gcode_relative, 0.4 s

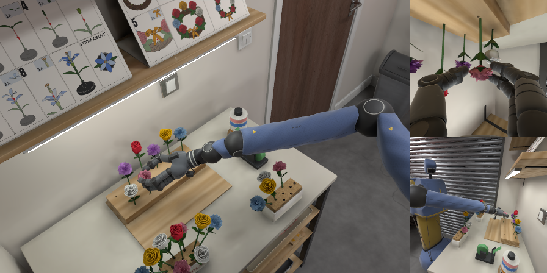R 984 226 168, 43 83 -37, -88 48 5, 44, tips 0 -33 176, 15 34 178, -15 33 178. Base. Camera 176 380 1156, 62 -31 -72, -50 -86 -6

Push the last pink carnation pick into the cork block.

G91 G1 X-59.0 Y-30.2 Z37.6 A-1.7 B-2.5 C4.0 S29.3
